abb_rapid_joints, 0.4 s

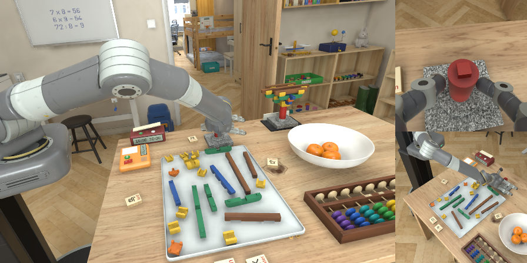R joints 43 70 52 89 -1 29 -9, 757 95 73, 36 68 -63, 89 -46 2, 39, tips 0 -32 176, 30 119 162, 0 30 178, -30 117 163. Torso joints 713. Base. Camera 276 -743 552, 37 81 -45, 89 -44 -7
MoveAbsJ [43.2,69.8,51.9,89.0,-0.9,29.4,-9.0], vmax, fine, tool0;
g_MoveTo 38.6;
Set_thumb [0.0,-32.0,175.9];
Set_index [30.3,118.8,162.0];
Set_middle [0.0,29.9,178.2];
Set_ring [-30.3,116.9,163.2];
Set_torso [712.5];
Set_base [0.0,0.0,0.0];

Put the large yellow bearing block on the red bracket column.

MoveAbsJ [45.7,56.9,53.8,95.3,-10.5,34.0,2.2], vmax, fine, tool0;
g_MoveTo 39.9;
Set_thumb [0.0,-34.2,175.9];
Set_index [30.3,123.8,157.5];
Set_middle [0.0,31.9,178.2];
Set_ring [-30.3,123.6,157.9];
